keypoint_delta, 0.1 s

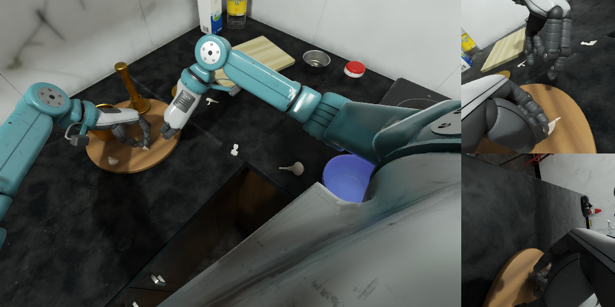R -153 460 377, -45 85 26, -42 5 -91, 36, tips 15 7 124, 15 73 125, 6 43 75. L -239 495 349, 19 97 -15, -62 0 -78, 0, tips 17 -46 119, 21 -56 123, 4 -60 123. Base. Head -37 57. Camera 532, 0 84 54, 100 0 0

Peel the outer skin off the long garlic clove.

R500500500494501489505499512t500512500i500496500m500500500 L499503499487499483514500518t498520506i501491503m500496502 B500500500
